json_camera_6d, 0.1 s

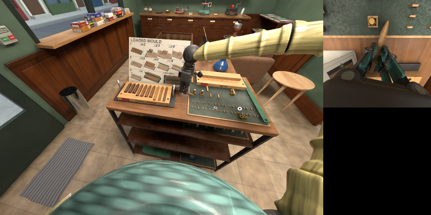R 147 -117 717, -2 66 75, -47 66 -59, 14. Camera 493, 0 -67 -74
{"arm": {"position": [0.147, -0.117, 0.717], "rotation": [0.883, 0.364, -0.297, -0.470, 0.659, -0.587], "gripper": 0.014}}

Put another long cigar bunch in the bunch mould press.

{"arm": {"position": [0.140, -0.137, 0.701], "rotation": [0.922, 0.300, -0.244, -0.386, 0.690, -0.613], "gripper": 0.011}}
